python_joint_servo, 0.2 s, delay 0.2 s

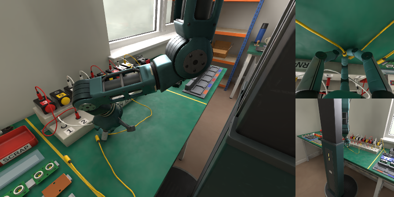R joints -45 -8 85 -26 -99 -21, 298 116 19, 31 8 -95, 27 95 17, 13, tips 0 -15 152, 12 7 152, -13 7 152. Torso joints 830. Base. Camera -44 304 442, 48 -66 -58, -80 -59 2
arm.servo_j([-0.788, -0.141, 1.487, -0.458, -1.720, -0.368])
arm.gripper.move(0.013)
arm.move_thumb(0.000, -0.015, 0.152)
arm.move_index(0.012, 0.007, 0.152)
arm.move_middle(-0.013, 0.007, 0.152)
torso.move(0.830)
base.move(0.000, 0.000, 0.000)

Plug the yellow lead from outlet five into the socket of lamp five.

arm.servo_j([-0.702, -0.039, 1.429, -0.431, -1.857, -0.558])
arm.gripper.move(0.000)
arm.move_thumb(0.000, -0.011, 0.151)
arm.move_index(0.006, 0.004, 0.150)
arm.move_middle(-0.010, 0.006, 0.151)
